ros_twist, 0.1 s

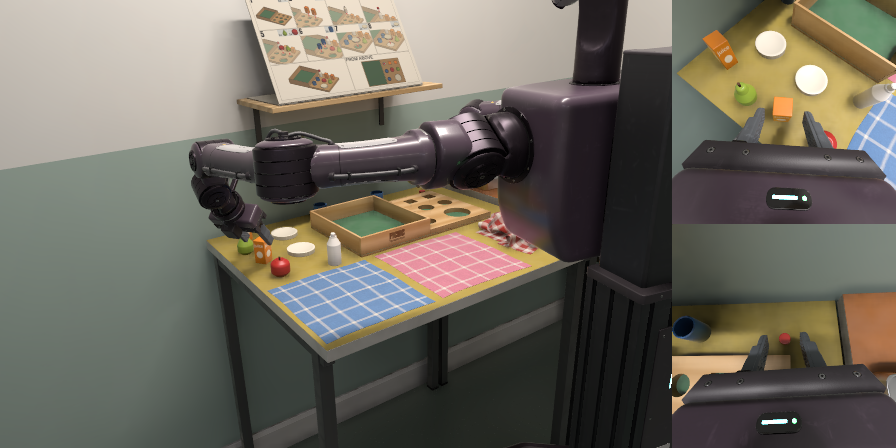R 770 -50 47, 62 18 -76, 28 -96 0, 45. L 487 525 70, 46 -44 -77, -69 -73 0, 55. Base. Camera -700 697 539, 89 -28 -35, -31 -95 -6

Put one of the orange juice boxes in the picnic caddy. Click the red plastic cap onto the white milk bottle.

right_twist: {linear: {x: 0.022, y: 0.001, z: -0.047}, angular: {x: 0.00, y: 0.00, z: 0.00}}
right_gripper: {position: 0.045}
left_twist: {linear: {x: 0.028, y: -0.026, z: -0.047}, angular: {x: 0.00, y: 0.00, z: 0.00}}
left_gripper: {position: 0.055}
cmd_vel: {linear: {x: 0.000, y: 0.000}, angular: {z: 0.00}}
